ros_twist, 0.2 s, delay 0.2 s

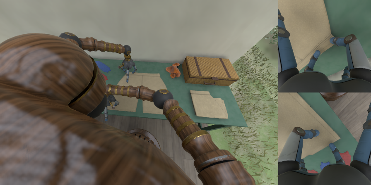R 195 454 832, 0 -1 -100, -52 85 -1, 56, tips 0 -38 179, 146 0 157, 0 38 179, -146 0 157. L 604 573 834, 0 0 -100, -53 85 0, 55, tips 0 38 179, 146 0 158, 0 -37 179, -145 0 158. Base. Head 37 60. Camera 89 47 1643, 39 30 -87, 60 -80 0

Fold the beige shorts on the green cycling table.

right_twist: {linear: {x: -0.002, y: 0.001, z: -0.012}, angular: {x: 0.00, y: 0.00, z: 0.00}}
right_gripper: {position: 0.056}
right_thumb: {thumb_x: 0.000, thumb_y: 0.000, thumb_z: 0.000}
right_index: {index_x: 0.000, index_y: 0.000, index_z: 0.000}
right_middle: {middle_x: 0.000, middle_y: 0.000, middle_z: 0.000}
right_ring: {ring_x: 0.000, ring_y: 0.000, ring_z: 0.000}
left_twist: {linear: {x: -0.003, y: -0.001, z: -0.010}, angular: {x: 0.00, y: 0.00, z: 0.00}}
left_gripper: {position: 0.056}
left_thumb: {thumb_x: 0.000, thumb_y: 0.000, thumb_z: 0.000}
left_index: {index_x: 0.000, index_y: 0.000, index_z: 0.000}
left_middle: {middle_x: 0.000, middle_y: 0.000, middle_z: 0.000}
left_ring: {ring_x: 0.000, ring_y: 0.000, ring_z: 0.000}
cmd_vel: {linear: {x: 0.000, y: 0.000}, angular: {z: 0.00}}
head: {pan: 0.00, tilt: 0.00}
